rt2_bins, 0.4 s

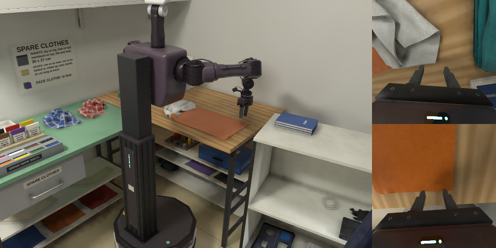R 554 -234 880, -6 0 -100, 100 1 -6, 44. L 600 356 882, 18 -13 -98, 39 92 -5, 51. Base. Camera -1022 -1108 1661, 69 58 -43, 66 -76 2

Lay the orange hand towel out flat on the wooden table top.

0 128 128 128 128 128 128 153 129 130 117 128 132 130 131 128 128 128
